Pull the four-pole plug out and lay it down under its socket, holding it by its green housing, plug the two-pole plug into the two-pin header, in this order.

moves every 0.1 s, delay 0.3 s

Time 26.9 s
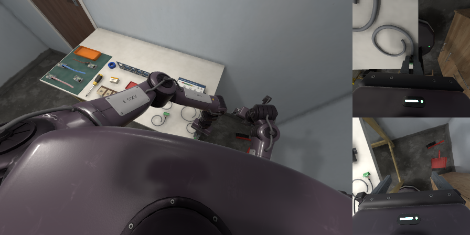C567 R592653307518594529584500446110e559621206 L531686289481593470584500446009e485579300

L494470511499515500500e508470507
L494479517499522500500e515473501
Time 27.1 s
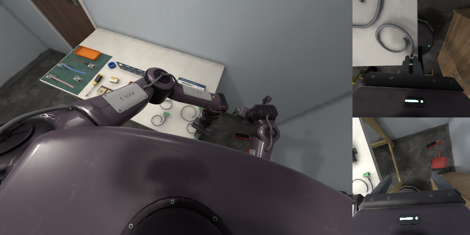C567 R592653307518594529584500446110e559621206 L531681289481593470584500446009e483576303

L492489521500526500500
L492495523500529500500
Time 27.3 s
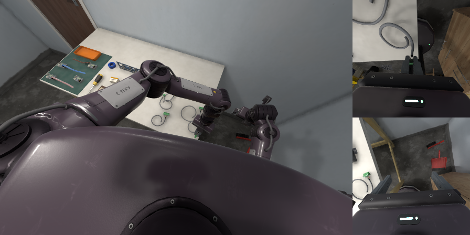C567 R592653307518594529584500446110e559621206 L531673290479594471581500442009e482571306

L491498525500530500500
L491499525501530500500
